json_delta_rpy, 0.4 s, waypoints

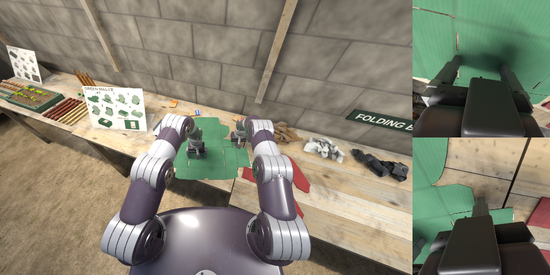R 611 -204 834, 15 0 -99, 0 -100 1, 0. L 514 57 835, 0 0 -100, 1 -100 0, 94. Base. Head 0 51. Camera 15 -2 1652, 62 0 -78, 0 -100 0

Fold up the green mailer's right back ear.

{"right": {"position": {"x": 0.6, "y": 10.5, "z": 7.7}, "rotation": {"roll": 0.2, "pitch": 0.1, "yaw": 0.0}}, "left": {"position": {"x": 0.1, "y": -0.9, "z": -9.0}, "rotation": {"roll": -0.5, "pitch": -0.1, "yaw": 0.0}}, "head": {"pan": -0.1, "tilt": 0.0}}
